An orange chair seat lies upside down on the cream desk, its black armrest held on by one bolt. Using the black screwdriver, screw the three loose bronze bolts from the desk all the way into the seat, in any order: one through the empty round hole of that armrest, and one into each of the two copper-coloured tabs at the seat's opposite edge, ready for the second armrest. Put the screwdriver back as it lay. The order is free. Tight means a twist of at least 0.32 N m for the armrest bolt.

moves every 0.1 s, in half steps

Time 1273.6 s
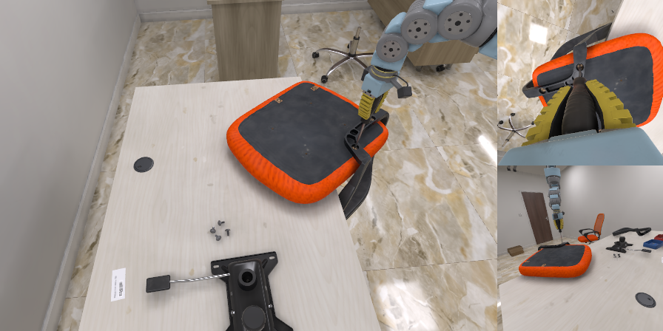C551 R584652421501600500423501436018e633581394

R502504502498484500500
R502502500500484500500
R502504500500484500500
R502504498500484500500
R502502498500484500500
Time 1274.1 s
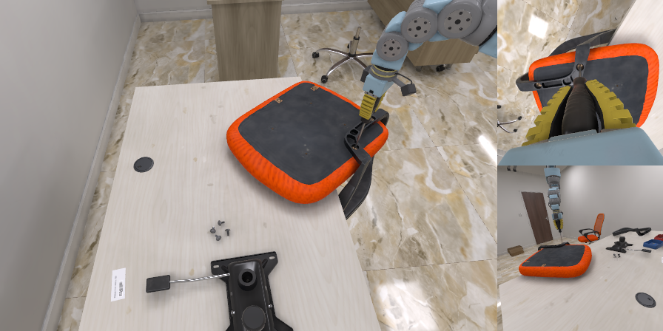C551 R584652422500600500434500425018e633581395

R502502498500484500500
R500504500500486498500
R502504500500486500500
R502504500500484500500
R502502500500484500500
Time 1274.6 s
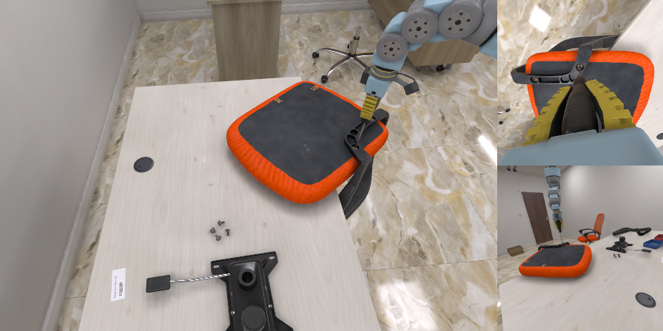C551 R584652421501600500445500417018e633581395

R502502500500484500500
R502504500500484500500
R502504500500484500500
R502502500500484500500
R502504500500484500500
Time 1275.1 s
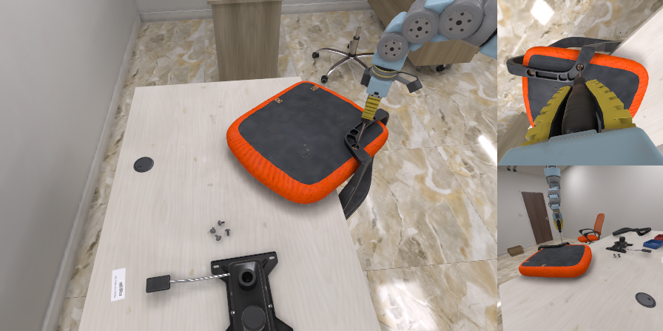C551 R584652422500600500460500408018e634581395

R498504500500484498500
R498502498500484498500
R502502498500484500500
R504504498500484502500
R500504500500484500500
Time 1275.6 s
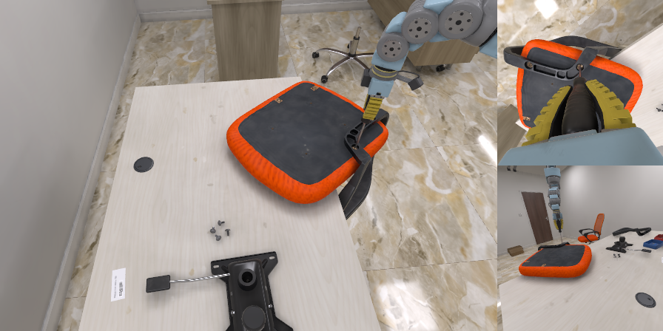C551 R584652422501600500473500404018e634581395

R502502500500486500500
R502502498500486500500
R502502500500484500500
R498504500500484498500
R502504500500484500500
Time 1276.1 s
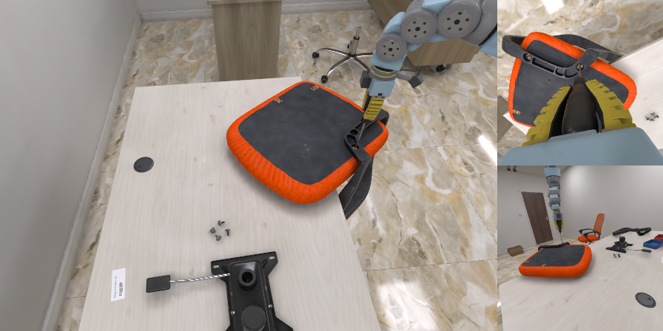C551 R584652422501600500487500401018e633580395

R502504500500484500500
R502502500500484500500
R502502500500484500500
R500504498500486500500
R500504498500486500500
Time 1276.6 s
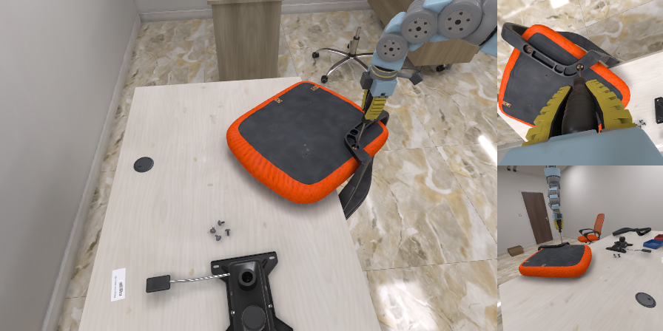C551 R584652422501600500502500400018e633580395

R500502498500484500500
R500502498500484500500
R500504498500484500500
R500504498500484500500
R500502502498484500500
